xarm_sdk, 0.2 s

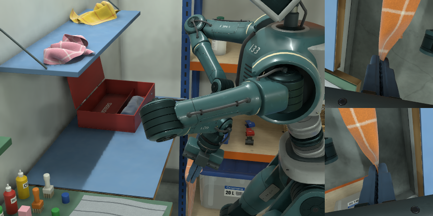R 279 -126 32, 33 0 -94, 94 1 33, 2. L 276 129 32, 35 0 -94, -94 0 -35, 2. Base. Camera 150 1269 799, 17 -89 -42, -98 -19 0
right.set_servo_cartesian([279.1, -125.9, 31.8, 160.4, 0.0, 90.8])
right.set_gripper_position(15)
left.set_servo_cartesian([275.7, 128.8, 32.5, -159.7, 0.0, -90.1])
left.set_gripper_position(13)
base.move(0.0, 0.0, 0.0)

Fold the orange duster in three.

right.set_servo_cartesian([279.1, -125.8, 31.8, 160.4, 0.0, 90.8])
right.set_gripper_position(0)
left.set_servo_cartesian([275.7, 128.9, 32.5, -159.6, 0.0, -90.0])
left.set_gripper_position(0)
